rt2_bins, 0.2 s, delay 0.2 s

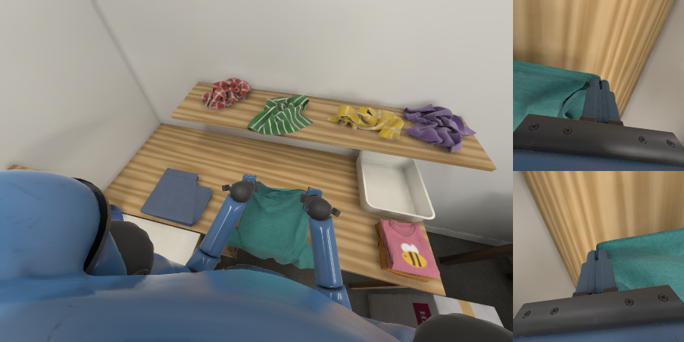R 507 -124 905, 64 1 -77, -77 4 -64, 4. L 507 139 905, 64 0 -77, 77 4 64, 2. Base. Camera 100 18 1611, 56 14 -82, 24 -97 0

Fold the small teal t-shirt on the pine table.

0 140 128 122 127 138 128 243 141 128 122 127 138 128 246 128 128 128
